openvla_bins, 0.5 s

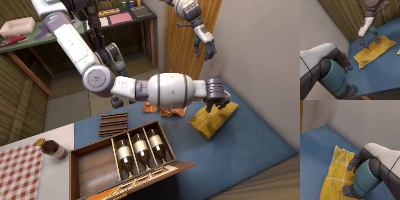R 351 42 753, 5 61 79, 89 -39 24, 45, tips 21 25 153, 30 91 155, 6 91 154. L 323 -271 841, 17 71 68, -55 -50 67, 45, tips 21 -25 153, 30 -91 155, 6 -91 154. Base. Camera 717, -6 -61 -79

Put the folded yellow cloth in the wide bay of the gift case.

146 127 136 125 101 94 97 128 128 128 128 128 128 128 128 128 128 128 128 128 128 128 97 128 128 128 128 128 128 128 128 128 128 128 128
